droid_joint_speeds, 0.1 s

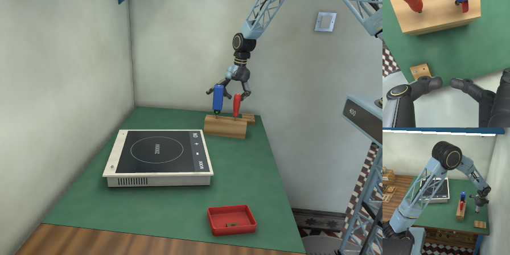R joints 46 42 -8 103 15 32 -41, 486 -534 120, 8 -3 -100, 91 -41 8, 14, tips 0 -20 158, 30 124 157, 0 17 160, -30 125 157. Torso joints 563. Base. Camera 685 741 557, 0 -90 -43, -100 -2 4

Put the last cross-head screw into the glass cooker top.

[0.40, 0.02, 0.22, 0.42, -0.01, -0.45, -0.48, 0.91, 0.000, 0.000, 0.000, 0.000, 0.000, 0.000, 0.000, 0.000, 0.000, 0.000, 0.000, 0.000, 0.000, 0.000, 0.000, 0.00]
